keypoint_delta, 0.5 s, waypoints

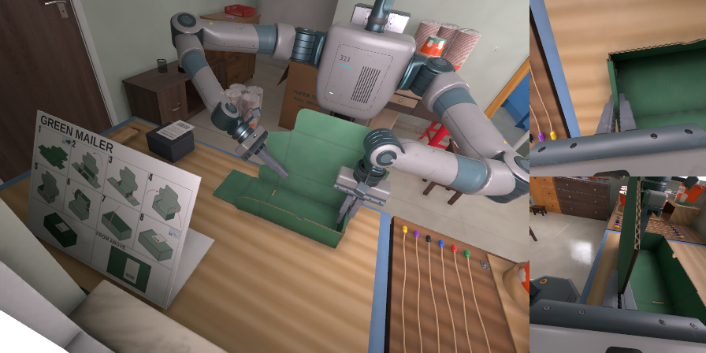R 130 511 592, 79 50 -35, -40 0 -92, 3. L 300 543 446, 0 100 0, -92 0 39, 8. Base. Camera 585, 8 67 74, 99 -13 0

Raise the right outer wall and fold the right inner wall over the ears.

R499501501498501494501501503 L506535498508500497494500503 B500500500
